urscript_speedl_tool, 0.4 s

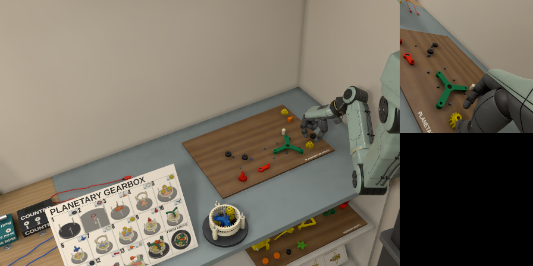R 362 1207 1397, -10 99 -4, -78 -5 62, 13, tips 20 33 148, 21 79 150, 8 53 89, -13 49 80. Base. Camera 1271, -5 64 77, 100 8 0

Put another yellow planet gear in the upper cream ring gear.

speedl(in_tool([-0.005, 0.003, 0.037, 0.00, 0.00, 0.02]), a=5)
rq_move(224)
set_thumb([0.000, 0.000, 0.000])
set_index([0.000, 0.000, 0.000])
set_middle([0.000, 0.000, 0.000])
set_ring([0.000, 0.000, 0.000])
set_base([0.000, 0.000, 0.000])
